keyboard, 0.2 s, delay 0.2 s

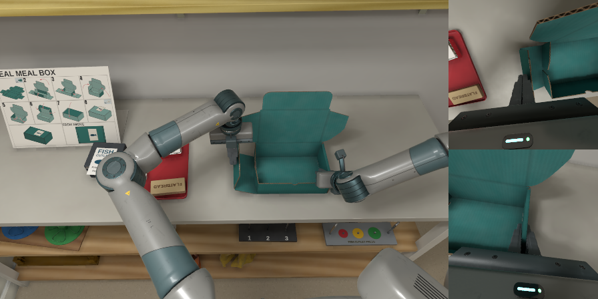R 339 944 613, 0 74 67, 100 0 0, 9. L 18 878 623, 5 100 0, 100 -5 0, 0. Base. Camera 972, -1 80 61, 100 1 0

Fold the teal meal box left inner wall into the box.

R> x2 L> d18 r3 z39
